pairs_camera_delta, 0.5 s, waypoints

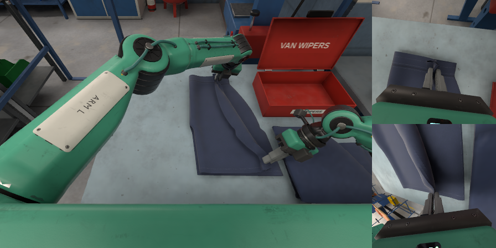R 260 113 543, -53 58 62, 84 30 44, 4. L 149 -213 788, -14 20 97, 99 8 13, 8. Base. Head 0 55. Camera 569, 0 -57 -82

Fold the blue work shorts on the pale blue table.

R: position x=+7 y=+19 z=+26 rotation rx=+1.4 ry=-1.1 rz=+2.4 grip=+1 | L: position x=+4 y=+10 z=+14 rotation rx=+1.7 ry=-0.2 rz=+0.9 grip=-2 | base forward=+0 left=+0 turn_left=+0.0
